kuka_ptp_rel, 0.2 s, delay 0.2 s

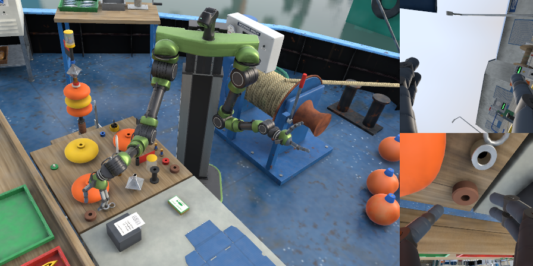R joints 15 43 67 -43 -92 -80, 733 -487 873, 38 -18 -91, 42 91 0, 65, tips 0 -42 145, 12 41 147, -12 41 147. L joints 44 -20 141 1 -35 -1, 403 523 1099, 59 55 58, 43 40 -81, 126, tips 0 75 145, 12 -74 147, -12 -74 147. Torso joints 507. Base. Camera 1771 -122 2178, -78 6 -63, 0 100 10

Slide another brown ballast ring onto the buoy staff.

R: PTP_REL {A1 0.16, A2 0.54, A3 -2.64, A4 0.07, A5 1.63, A6 1.34}
R: GRIP(65.8)
